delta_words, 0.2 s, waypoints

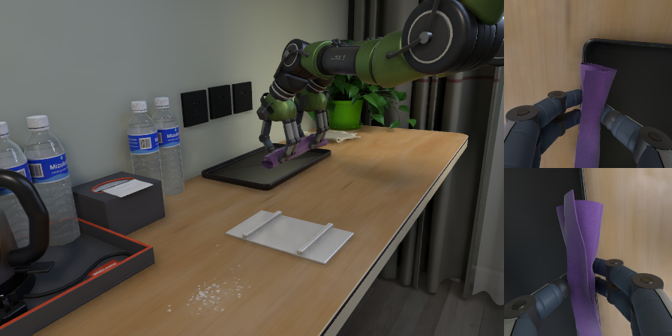R 150 255 1037, 1 100 -1, 80 -1 -60, 5, tips 0 -14 146, 12 8 147, -12 9 147. L 56 254 913, 1 100 -1, -80 1 60, 6, tips 0 12 145, 12 -12 147, -12 -11 146. Base. Camera 1077, -1 30 95, 100 4 0

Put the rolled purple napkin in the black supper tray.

R left 34 down 36 away 48 tipaway 0 close 5t500507498i500492497m500493498 L left 35 down 37 away 48 tipaway 0 close 6t500494497i500506498m500505499 B500500500
